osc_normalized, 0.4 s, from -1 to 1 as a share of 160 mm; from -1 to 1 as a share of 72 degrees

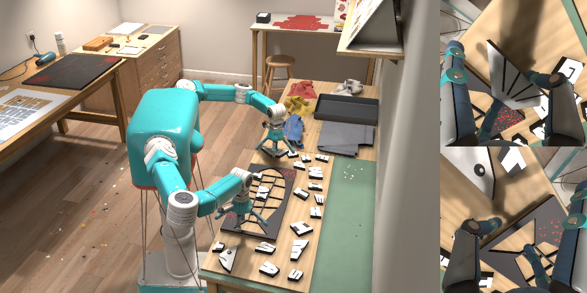R 338 -339 88, -1 0 -100, 15 99 0, 50, tips 0 -32 124, 96 0 109, 0 32 124, -96 0 108. L 483 174 84, 0 0 -100, 16 99 0, 53, tips 0 32 123, 87 0 116, 0 -34 123, -87 0 116. Base. Camera 394 -1546 1212, -9 84 -54, 100 8 -4

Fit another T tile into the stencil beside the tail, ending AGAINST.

[0.007, 0.003, 0.005, 0.000, 0.000, 0.000, 0.21, 0.000, 0.000, 0.000, 0.000, 0.000, 0.000, 0.000, 0.000, 0.000, 0.000, 0.000, 0.000, 0.000, 0.002, 0.004, 0.000, 0.000, 0.000, 0.40, 0.000, 0.000, 0.000, 0.000, 0.000, 0.000, 0.000, 0.000, 0.000, 0.000, 0.000, 0.000, 0.000, 0.000, 0.000]
